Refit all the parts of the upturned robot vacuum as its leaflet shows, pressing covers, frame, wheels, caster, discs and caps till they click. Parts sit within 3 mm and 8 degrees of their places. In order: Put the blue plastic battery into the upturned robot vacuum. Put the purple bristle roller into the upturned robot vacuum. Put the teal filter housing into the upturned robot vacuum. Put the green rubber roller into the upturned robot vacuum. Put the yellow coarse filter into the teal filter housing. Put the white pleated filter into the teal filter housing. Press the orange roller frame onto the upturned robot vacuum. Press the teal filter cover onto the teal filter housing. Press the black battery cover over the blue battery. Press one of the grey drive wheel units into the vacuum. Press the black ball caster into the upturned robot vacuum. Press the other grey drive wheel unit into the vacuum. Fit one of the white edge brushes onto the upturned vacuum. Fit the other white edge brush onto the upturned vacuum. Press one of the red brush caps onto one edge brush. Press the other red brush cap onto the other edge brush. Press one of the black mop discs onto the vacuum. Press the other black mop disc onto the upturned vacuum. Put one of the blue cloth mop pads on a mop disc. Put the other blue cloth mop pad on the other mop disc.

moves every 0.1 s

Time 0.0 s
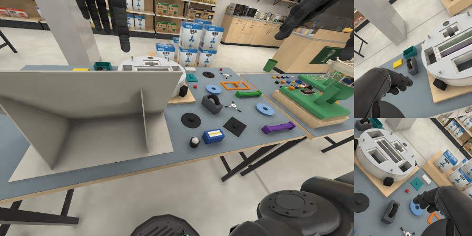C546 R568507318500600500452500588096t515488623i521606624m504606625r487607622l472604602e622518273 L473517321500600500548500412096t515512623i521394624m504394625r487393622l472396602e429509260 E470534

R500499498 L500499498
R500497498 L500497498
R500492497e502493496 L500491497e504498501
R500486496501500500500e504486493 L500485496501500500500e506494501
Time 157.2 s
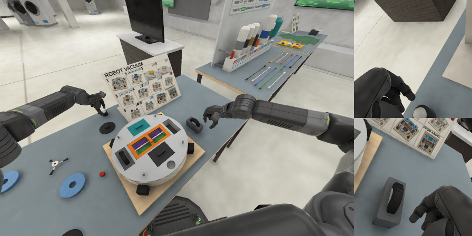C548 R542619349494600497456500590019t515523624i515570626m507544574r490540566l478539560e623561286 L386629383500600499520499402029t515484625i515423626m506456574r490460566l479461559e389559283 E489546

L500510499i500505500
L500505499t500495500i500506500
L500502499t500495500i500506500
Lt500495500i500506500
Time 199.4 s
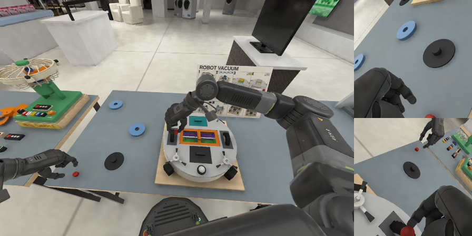C548 R502602324500600501402500480006t515531624i516559625m507544563r490541557l479541552e597564313 L391623293500600500445500417020t515477624i515428626m506457574r490460566l479461559e365551202 E489546

R557502469m500501499r500501499l500501499
R557503468
R556503469
R556502469
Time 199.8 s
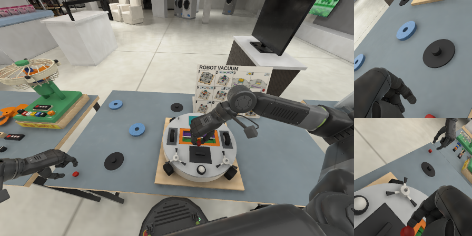C548 R525603310500600501402500480006t515531624i516559625m507545562r490542556l478542551e618562294 L391623293500600500445500417020t515477624i515428626m506457574r490460566l479461559e365551202 E489546

R554502470
R549503473
R543503477
R533505483
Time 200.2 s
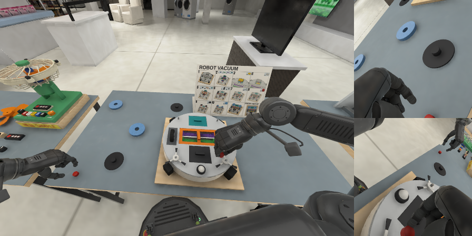C548 R545604299500600501402500480006t515531624i516559625m507545562r490542556l478542551e632553269 L390623293500600500445500417020t515477624i515428626m506457574r490460566l479461559e365551202 E489546

R523506489
R512504495
R504501499500501500500
R501500501
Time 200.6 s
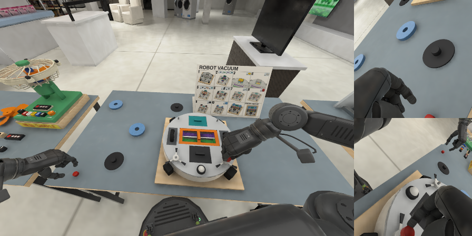C548 R549605297499600501402500481006t515531624i516559625m507545562r490542556l478542551e634549260 L390623293500600500445500417020t515477624i515428626m506457574r490460566l479461559e365551202 E489546

hold
R501501502499500499500 L500501500
R501504503 L499509500
R501507505499499500500 L497518501
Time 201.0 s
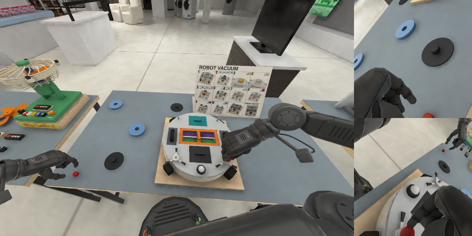C548 R549606297500600500402500481006t515531624i516559625m507545562r490542556l478542551e634549260 L390626293500600500445500417020t515477624i515428626m506457574r490460566l479461559e365551202 E489546

R501507504 L498520501
R500506502 L499518502t500498500i500503500
R500505501 L500514501t500495500i500506500
R500507501 L500511501
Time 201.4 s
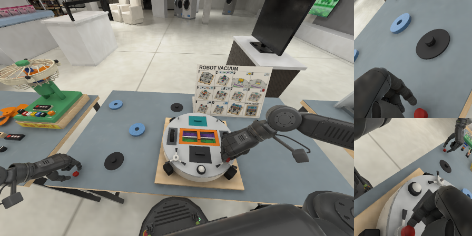C548 R550609298500600499402500480006t515531624i516560625m507545562r490542556l478542551e634549261 L390633293500600500445500417015t515474624i515432626m507457574r490460566l479461559e364552206 E489546

R501509501 L500506501t500496500i500506500
R501508501 L500503501t500496500i500506500
R501506501 Lt500496500i501506500
Lt500496500i501506500
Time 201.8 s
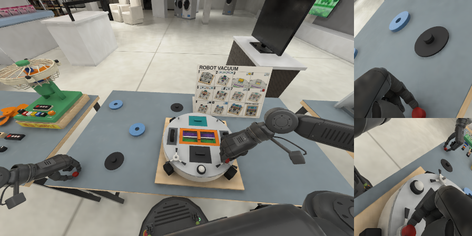C548 R549611298500600500402500480005t515532624i516559625m507545562r490542556l478542551e634550262 L390634293500600500445500417008t515470624i516438626m507457575r490460566l479461559e364552206 E489546

R502500501 Lt499500500i500502499
R502497501 Lt501490497i502512496m500500498r500500499l500500499
R501497501 Lt502479492i503521491m500500497r500500497l500500498
Lt504472489i505527488m500500497l501500497
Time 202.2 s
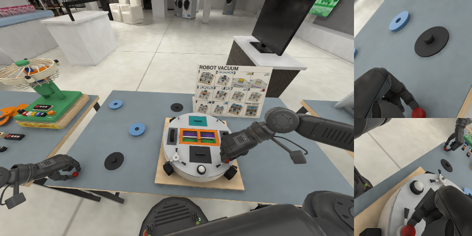C548 R550610297500600499402500480006t515532624i516560625m507545562r490542556l478542551e634550261 L390634293500600500445500417005t515469624i516440625m507457572r490460564l479461558e364552206 E489546

Lt503473489m500500497r500500497
Lm500500497r500500497l501499497
Lm500500497r500500497
Rt505526490r500501500 Lt503474490m500500497r500500497l500500498
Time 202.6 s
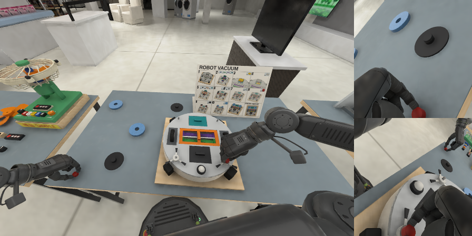C548 R549610298500600499402500480006t515532624i516560625m507545562r490542556l478542551e634550262 L390634293500600500445500417005t515468624i516440625m507456568r490460560l479460554e364552206 E489546

L500500501m500500497r500500497l500500498
hold
R501498501 L500500501m500500497r500499498l500499498
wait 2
R501499501t503520493i503479492 L501490501m500499498r499499499l500499499
Rt501507498i501493498 L505480501500501500500
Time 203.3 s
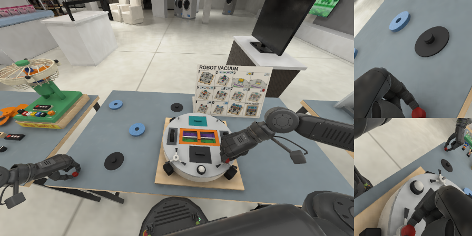C548 R550610298500600499402500480006t516532624i515560625m507545562r490543556l478542551e634550262 L390633293500600500445500417005t515468624i516440625m507456564r490459557l479459552e364552206 E489546

Rt500499500i500501500 L519478502500506500500
R501497502 L536482504500512500500r500498499
R500489502 L549485506500517500500
R498480505500502500500t500499500i500500499 L556486507499519500500
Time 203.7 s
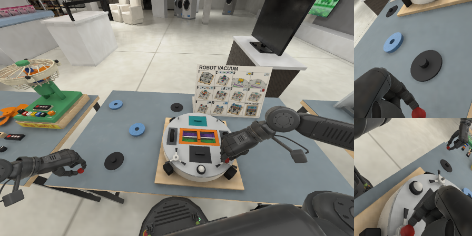C548 R549609298500600499402500480009t515531624i515563626m507545562r490543556l478542551e634549262 L402625294500600501433500426006t515468624i516440625m507455563r490457556l478459551e363552208 E489546

R491482520500508500500t500495500i500504499m500500501 L560487507499520500500
R483490537500515500500t500490500i500511500m500500502r500498504l500499501 L560487506500520500500
R477498549500521500500m500498507r500499504l501498505 L558487506500520500500e499504546
R474501554500524500500m500500506r500498507l500498504 L559487507500520499500e502502553
